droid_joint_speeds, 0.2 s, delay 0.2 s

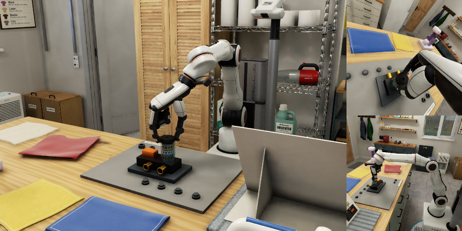R joints -7 17 74 -55 81 40, 718 -14 153, 1 1 -100, 66 -76 0, 26, tips 21 34 176, 22 99 178, 9 63 90, -14 60 80, -31 59 72. Torso joints 376. Base. Camera 1719 572 578, -84 -47 -29, -48 88 -2

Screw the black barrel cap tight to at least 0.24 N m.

[-0.06, 0.59, -0.90, -0.77, 1.37, 0.08, 0.92, 0.000, 0.000, 0.000, 0.000, 0.000, 0.000, 0.000, 0.005, -0.004, 0.000, 0.005, -0.003, 0.000, 0.000, 0.000, 0.000, 0.000, 0.000, 0.00]
